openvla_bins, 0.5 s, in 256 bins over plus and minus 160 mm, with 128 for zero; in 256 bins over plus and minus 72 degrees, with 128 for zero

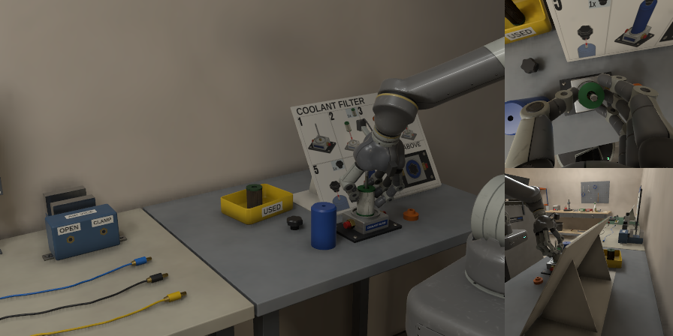R 269 58 1424, -10 70 71, 95 -15 28, 37, tips 0 -28 175, 30 23 177, 0 33 179, -30 24 177. Camera 607, -3 -95 -31

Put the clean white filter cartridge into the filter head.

128 128 128 128 128 128 104 128 111 130 128 141 128 128 145 129 128 141 129
